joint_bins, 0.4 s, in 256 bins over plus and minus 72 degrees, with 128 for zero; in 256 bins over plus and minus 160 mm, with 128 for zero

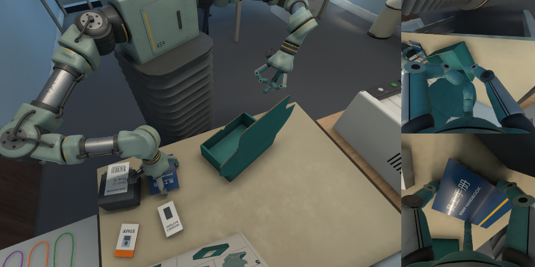R joints 62 62 -88 122 -141 94 61, 368 -297 18, 0 0 -100, -90 45 0, 116, tips 0 -66 148, 58 32 148, -58 32 148. L joints 67 64 -72 118 122 -81 -13, 411 213 147, 0 -50 -87, -9 86 -50, 9, tips 0 0 147, 16 -9 108, -17 -9 108. Torso joints 370. Base. Camera 725 -347 704, -48 33 -81, 65 76 -7

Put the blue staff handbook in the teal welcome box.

142 132 133 136 137 143 123 182 128 128 128 128 128 128 128 128 128 128 128 128 128 128 128 128 17 128 128 128 128 128 128 128 128 128 128 128 128 128
